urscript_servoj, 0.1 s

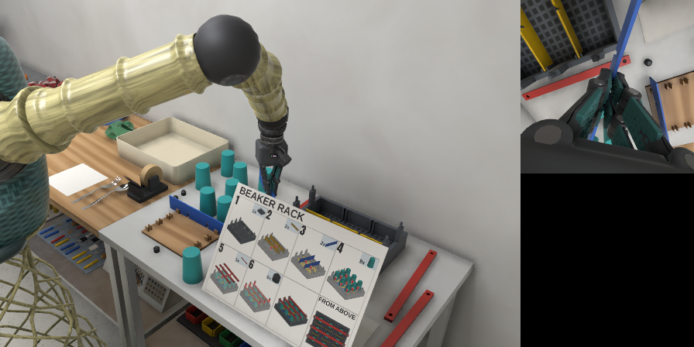R joints 126 41 31 107 -69 -53 -22, 718 -299 178, 0 0 -100, -92 40 0, 3. Torso joints 775. Camera -37 -1252 926, 52 69 -50, 81 -59 2
servoj([2.2006, 0.7227, 0.5463, 1.8650, -1.2123, -0.9325, -0.3829])
rq_move(248)
set_torso([0.775])

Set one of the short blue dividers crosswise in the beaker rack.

servoj([2.1962, 0.7193, 0.5327, 1.7929, -1.1639, -0.9422, -0.3117])
rq_move(255)
